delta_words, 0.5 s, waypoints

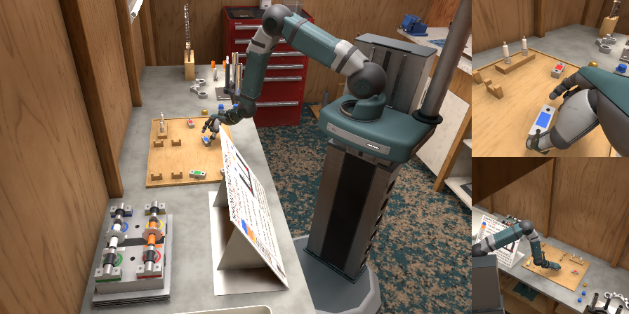R -108 796 1276, -53 82 -21, -38 0 93, 47, tips 15 4 124, 15 89 126, 7 43 75. Base. Camera 846, 1 58 81, 100 -2 0

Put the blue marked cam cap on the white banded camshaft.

R down 22 tipnear 1 cw 1 tipleft 1 close 2t500503500i500498500m500500500 B500500500
